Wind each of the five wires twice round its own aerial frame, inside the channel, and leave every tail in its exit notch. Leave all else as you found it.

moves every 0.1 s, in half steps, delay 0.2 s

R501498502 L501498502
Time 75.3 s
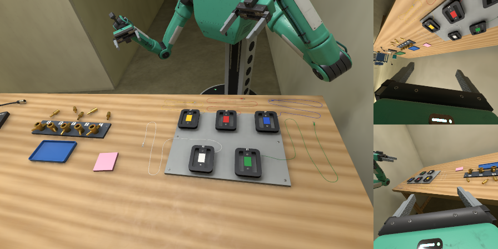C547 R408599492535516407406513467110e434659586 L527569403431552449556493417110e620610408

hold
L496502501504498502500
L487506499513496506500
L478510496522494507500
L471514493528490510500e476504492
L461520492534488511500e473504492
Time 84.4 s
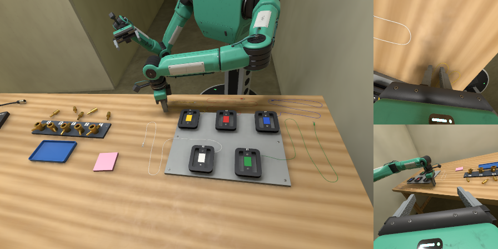C547 R408599492535516407406514467110e434659586 L453646407500600500488500599019e546584401

hold
hold
hold
hold
hold
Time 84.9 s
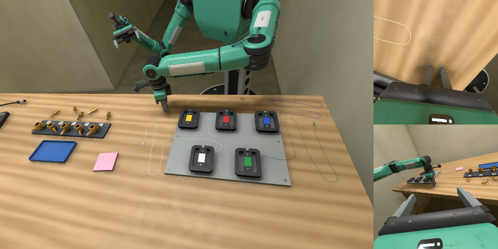C547 R408599492535516407406514467110e434659586 L453646407500600500488500599019e546584401

L501502502
L501506502500500500481
hold
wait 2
L502504499
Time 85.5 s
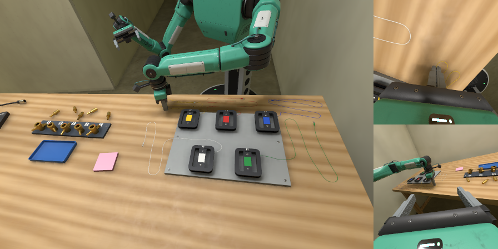C547 R408599492535516407406513467110e434659586 L453646407500600500488500599000e546584401

L502488499
L500468500
L492454503
L486456507
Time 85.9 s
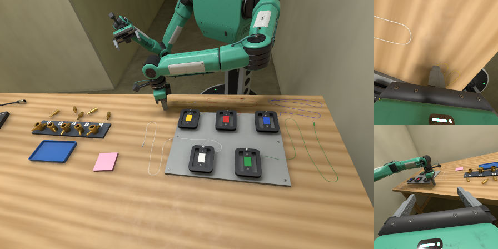C547 R408599492535516407406514467110e434659586 L453644407500600500488500599000e545583401

L478466510
L470476513
L464488514
L462496516
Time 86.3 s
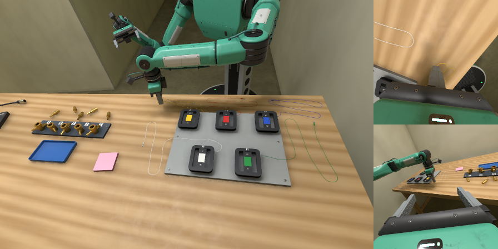C547 R408599492535516407406514467110e434659586 L449636408500600500488500599000e542579403

L470498513
L481498508
hold
hold
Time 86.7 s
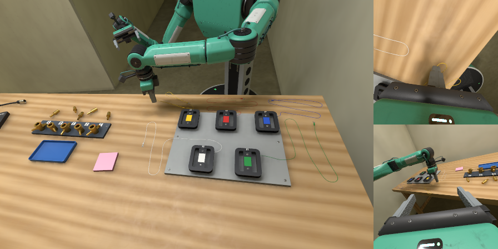C547 R408599492535516407406514467110e434659586 L441635411500600500488500599000e534579406

hold
hold
hold
L501498502
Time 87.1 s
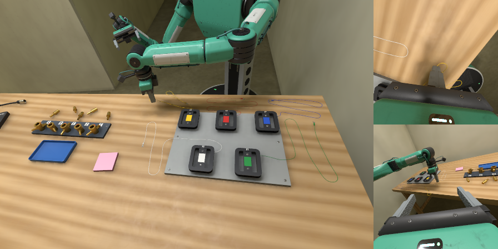C547 R408599492535516407406514467110e434659586 L441635411500600500488500599000e533579407

L497498502
L493498504
L492498506500498500500
L493498507
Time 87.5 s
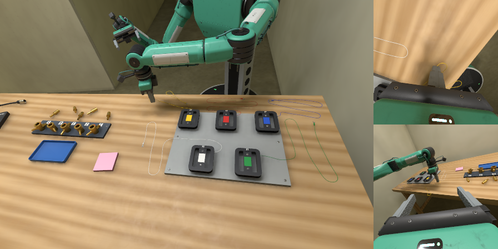C547 R408599492535516407406514467110e434659586 L440635411500600500488500599000e533579407

L492498506
L493498504
L493498504
L490498507
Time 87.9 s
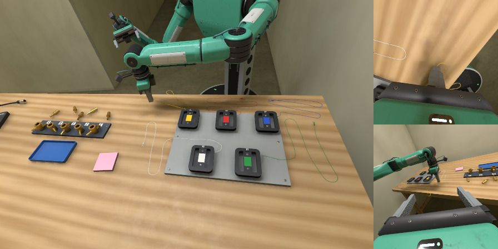C547 R408599492535516407406514467110e434659586 L438635412500600500487500599000e531579408

L503498501
hold
R501498502
hold
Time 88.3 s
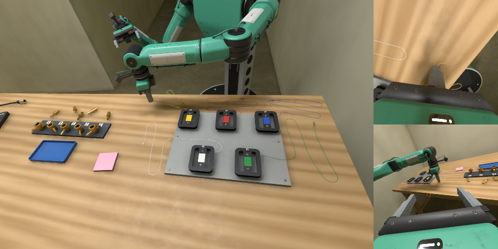C547 R408599492535516407406514467110e434659586 L438635412500600500487500599000e530579409

R503498501
L501498502
hold
L499506506500498500500
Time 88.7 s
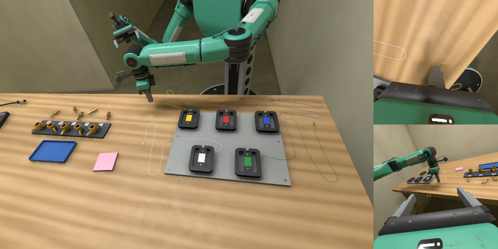C547 R408599492535516407406514467110e434659586 L437635412500600500487500599000e530579409

L496514508
L494520506
L494522506
L496524505
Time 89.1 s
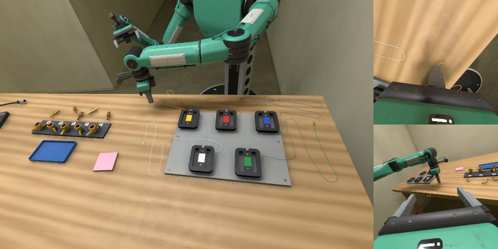C547 R408599492535516407406513467110e434659586 L437638413501600500486500599000e530580409

R501498502 L496522505
L498520504
L498516504
L498514504
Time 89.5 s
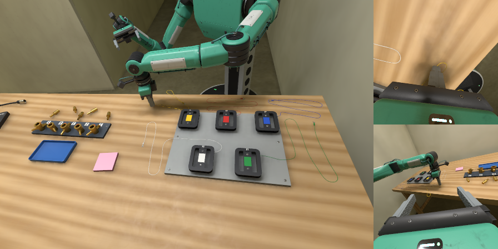C547 R408598492534516407406514467110e434659586 L437643413501600500486500599000e529582409

L496512505501498504510
L496506505501500504509
hold
hold
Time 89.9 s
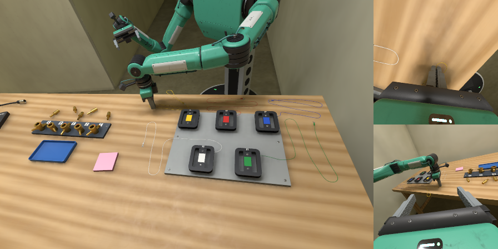C547 R408598492534516407406513467110e434659586 L437646413500600500485500599009e530584409

L498504501500500500497
hold
L500504500501498502508
hold
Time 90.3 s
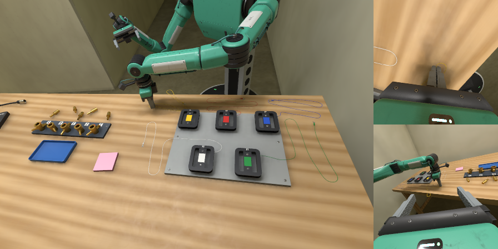C547 R408599492535516407406514467110e434659586 L437646413500600500486500599001e529584409

L501504502500500500500
L495504503
L487504506
L473504511500498500500
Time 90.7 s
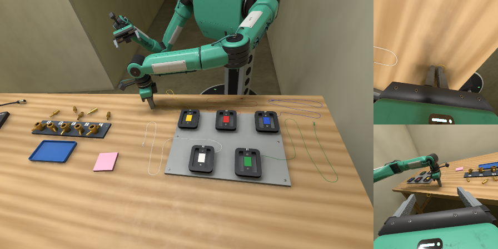C547 R408598492535516407406514467110e434659586 L437646413500600500486500599007e529584409

L461504514500494500497
L453504517499494503500
L452504518499494503507
L447504521499492503500
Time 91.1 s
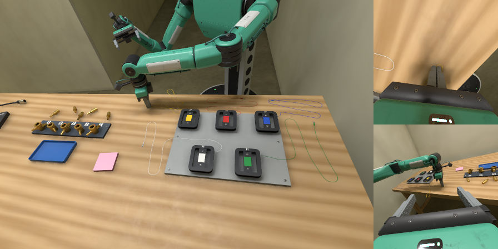C547 R408598492535516407406513467110e434659586 L431646415501600500483500598001e524584413

L443504526499492503500
L451504521501492502500
L455504516501492502500
L457504514498492501500
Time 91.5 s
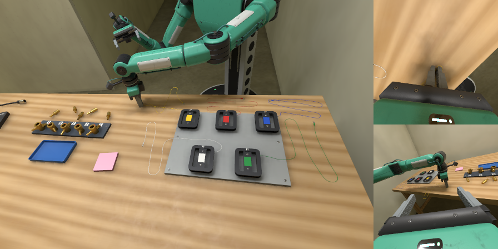C547 R408598492534516407406513468110e434659587 L420646419501600500478500597006e514585421

L454504514498494501500
L463504513501496502500
L475504509499496503500
L489502505
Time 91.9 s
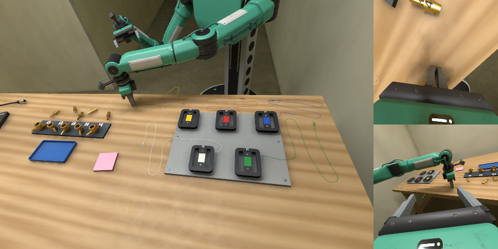C547 R408598492535516407406513467110e433659586 L411646422501600500472500596005e504585432

L498502501499498503495
L500500500501500502500
L502500496
hold
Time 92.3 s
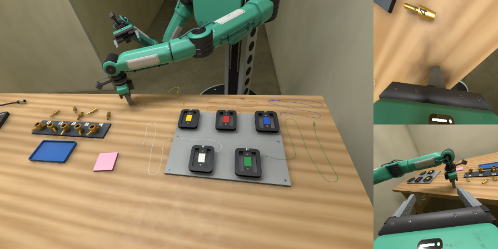C547 R408598492535516407406514467110e434659586 L408646423500600500471500596000e500585436

hold
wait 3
L497488499498494501500
L494476502498488501500
L493466504501490502500
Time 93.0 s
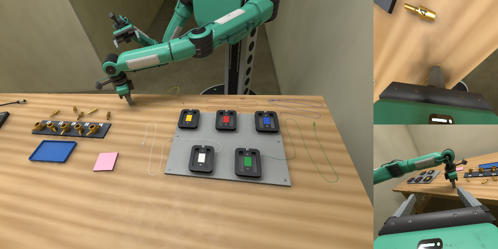C547 R408599492535516407406514467110e434659586 L408646423500600500471500596000e500585436

L493462507501496502500
L493462507
R500500500 L494466509
R500500500 L492478510
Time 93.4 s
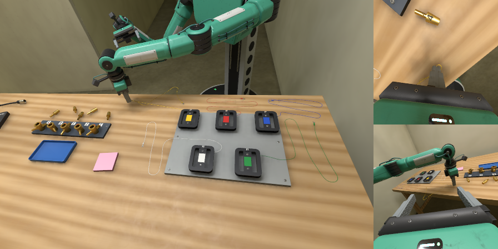C547 R408598492535516407406513467110e434659586 L408639422501600500465501594000e499582438

L492488510
hold
hold
hold
hold
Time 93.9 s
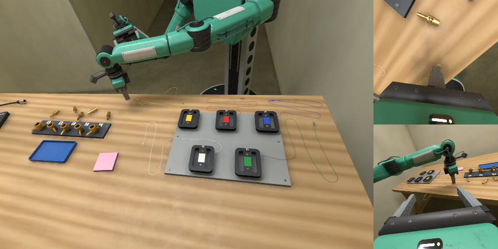C547 R408599492534516407406513467110e434659586 L408636422502600499465501594000e498580439

L481498482497488514500
L471502452493480526500
L465500430491482533500
L466494412488486537500
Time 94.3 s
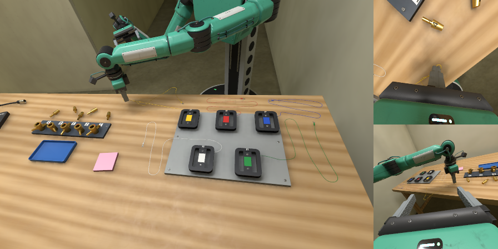C547 R408599492535516407406513467110e434659587 L406637418497600497459502591000e498580439

L471492406486488536500
L477494405486490533500
L485494402486490533500
L493492399486488533500
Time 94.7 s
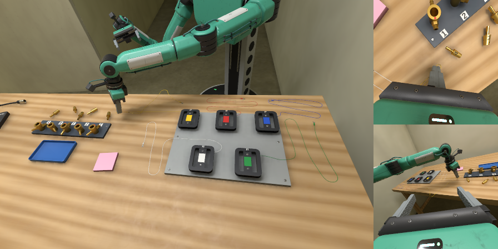C547 R408598492534516407406513467110e434659586 L402637398477596485449501586000e503581432

L500492399487484531500
L508494401490480528500
L517494402492480527500
L524492402492480524500
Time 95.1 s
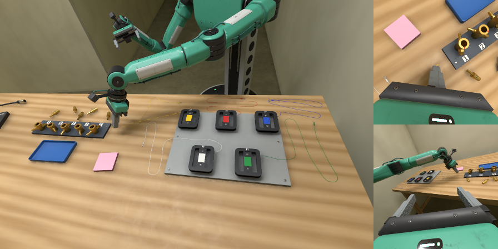C547 R408598492534516407406513467110e434659586 L404637375462588473440499580000e510583424

L532492404493480522500
L540494406493480519500
R501500502 L547496408496480515500
L554494411499480513500
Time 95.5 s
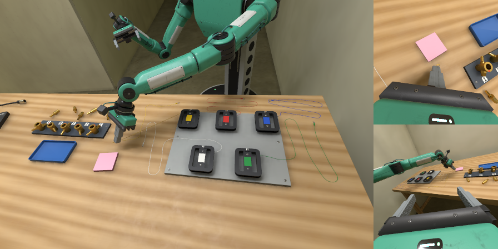C547 R408598492534516407406513467110e434659586 L412636355456582463429493570000e518584417

L562494416501480512500
R500498500 L571496419503478508500
L577498425505478504500
L581496431507478503500
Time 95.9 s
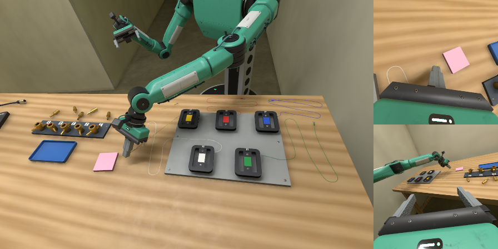C547 R408599492535516407406513467110e434659587 L426636338457580457419488558000e526585411

L588496437509478499500
L594498442512478497500
L599498451514478496500
L604498457517476493500
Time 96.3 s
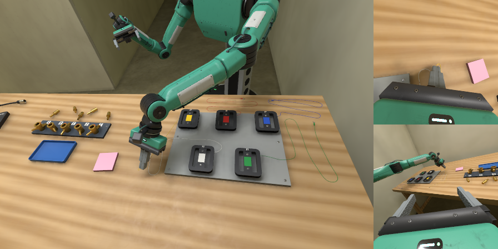C547 R408598492535516407406513467110e433659587 L444637325466584457411485543000e535584406

L603498467519474492500
L600500477520474494500
L584500485517478493500
L564498491514484496500
